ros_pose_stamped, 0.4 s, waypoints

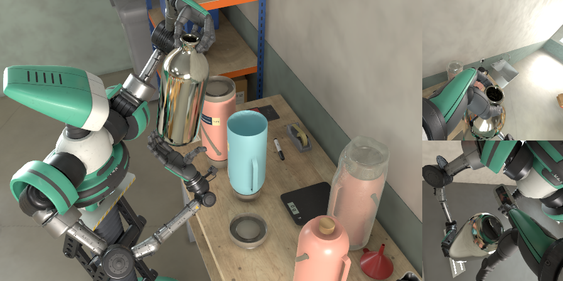R 302 97 1452, 7 10 99, -100 -4 8, 96, tips 15 -36 106, 21 130 107, 4 131 108, -13 131 104, -30 124 85. L 357 127 1764, 18 -80 -57, -95 -29 10, 41, tips 14 -10 124, 17 -64 125, 5 -67 125, -11 -43 56, -22 -42 51. Camera 890 -788 2393, -35 65 -67, 90 44 -4
right_pose: {position: {x: 0.3021, y: 0.0974, z: 1.4518}, orientation: {x: -0.008, y: 0.061, z: 0.720, w: 0.692}}
right_gripper: {position: 0.0960}
right_thumb: {thumb_x: 0.0153, thumb_y: -0.0360, thumb_z: 0.1060}
right_index: {index_x: 0.0211, index_y: 0.1297, index_z: 0.1067}
right_middle: {middle_x: 0.0038, middle_y: 0.1305, middle_z: 0.1082}
right_ring: {ring_x: -0.0127, ring_y: 0.1309, ring_z: 0.1043}
right_little: {little_x: -0.0304, little_y: 0.1241, little_z: 0.0845}
left_pose: {position: {x: 0.3573, y: 0.1271, z: 1.7638}, orientation: {x: 0.726, y: -0.509, z: 0.342, w: 0.311}}
left_gripper: {position: 0.0408}
left_thumb: {thumb_x: 0.0137, thumb_y: -0.0097, thumb_z: 0.1240}
left_index: {index_x: 0.0165, index_y: -0.0644, index_z: 0.1254}
left_middle: {middle_x: 0.0054, middle_y: -0.0666, middle_z: 0.1249}
left_ring: {ring_x: -0.0105, ring_y: -0.0427, ring_z: 0.0556}
left_little: {little_x: -0.0219, little_y: -0.0419, little_z: 0.0507}

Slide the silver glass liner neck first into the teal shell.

right_pose: {position: {x: 0.3095, y: 0.1006, z: 1.4812}, orientation: {x: -0.008, y: 0.060, z: 0.720, w: 0.692}}
right_thumb: {thumb_x: 0.0154, thumb_y: -0.0359, thumb_z: 0.1059}
right_index: {index_x: 0.0210, index_y: 0.1302, index_z: 0.1076}
right_middle: {middle_x: 0.0039, middle_y: 0.1302, middle_z: 0.1088}
right_ring: {ring_x: -0.0126, ring_y: 0.1309, ring_z: 0.1043}
right_little: {little_x: -0.0306, little_y: 0.1255, little_z: 0.0827}
left_pose: {position: {x: 0.3568, y: 0.1274, z: 1.7648}, orientation: {x: 0.727, y: -0.508, z: 0.340, w: 0.313}}
left_gripper: {position: 0.0262}
left_thumb: {thumb_x: 0.0203, thumb_y: -0.0527, thumb_z: 0.1130}
left_index: {index_x: 0.0196, index_y: -0.0390, index_z: 0.1154}
left_middle: {middle_x: 0.0054, middle_y: -0.0494, middle_z: 0.1177}
left_ring: {ring_x: -0.0108, ring_y: -0.0430, ring_z: 0.0552}
left_little: {little_x: -0.0214, little_y: -0.0419, little_z: 0.0506}
